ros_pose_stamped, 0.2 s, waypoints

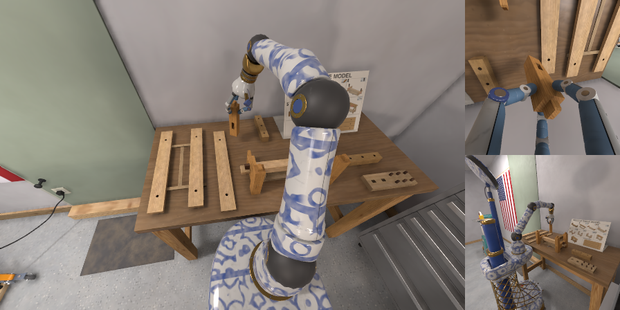R 616 40 206, 16 25 -95, 51 80 30, 32, tips 0 -19 145, 23 13 148, -23 13 148. Base. Camera 15 140 642, 63 -9 -77, -14 -99 0
pose: {position: {x: 0.6161, y: 0.0401, z: 0.2062}, orientation: {x: 0.277, y: 0.949, z: 0.145, w: 0.040}}
gripper: {position: 0.0323}
thumb: {thumb_x: 0.0000, thumb_y: -0.0191, thumb_z: 0.1451}
index: {index_x: 0.0232, index_y: 0.0134, index_z: 0.1482}
middle: {middle_x: -0.0234, middle_y: 0.0126, middle_z: 0.1480}
base: {forward: 0.0000, left: 0.0000, turn_left: 0.000}

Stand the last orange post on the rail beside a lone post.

pose: {position: {x: 0.5848, y: 0.0239, z: 0.1960}, orientation: {x: 0.181, y: 0.971, z: 0.156, w: 0.020}}
gripper: {position: 0.0176}
thumb: {thumb_x: 0.0000, thumb_y: -0.0112, thumb_z: 0.1423}
index: {index_x: 0.0077, index_y: 0.0070, index_z: 0.1423}
middle: {middle_x: -0.0076, middle_y: 0.0065, middle_z: 0.1421}
base: {forward: 0.0000, left: -0.0001, turn_left: 0.000}
